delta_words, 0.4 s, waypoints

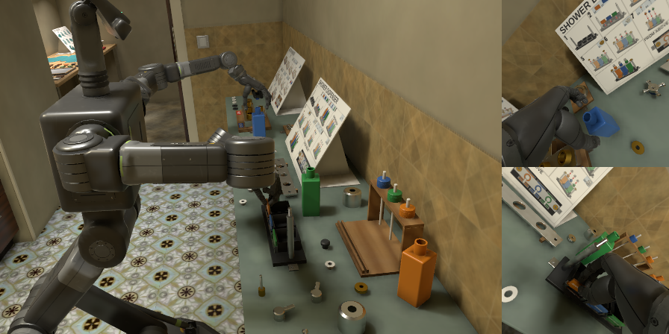R 11 588 994, 9 99 -9, 98 -7 17, 0, tips 15 38 124, 24 54 125, 6 52 125, -10 43 56, -22 42 51. L -9 497 1615, 0 100 0, -100 0 -6, 71, tips 15 -4 125, 23 -90 126, 6 -90 125, -10 -40 66, -21 -39 60. Base. Camera 1470, -3 43 90, 100 7 0

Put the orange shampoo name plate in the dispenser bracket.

R left 1 down 5 near 5 tipaway 5 cw 1t500513496i498495498m500492496r500500500l500500500 L right 0 open 1t500500500i500500500m500500500r500500500l500500499 B500500500
